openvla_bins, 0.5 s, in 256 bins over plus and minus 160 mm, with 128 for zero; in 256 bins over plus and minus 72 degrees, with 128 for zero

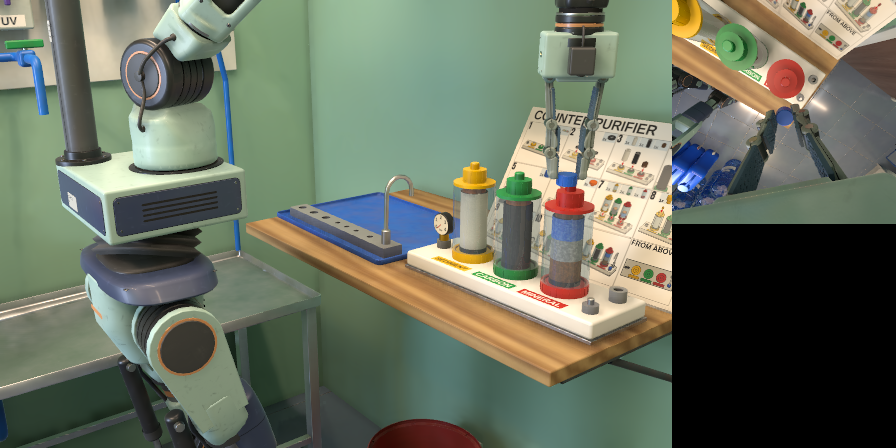R 331 -87 1034, 1 95 30, 99 3 -15, 26. Base. Camera 479, -3 -96 -29

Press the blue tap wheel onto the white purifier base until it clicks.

154 213 129 128 127 127 2 128 128 128
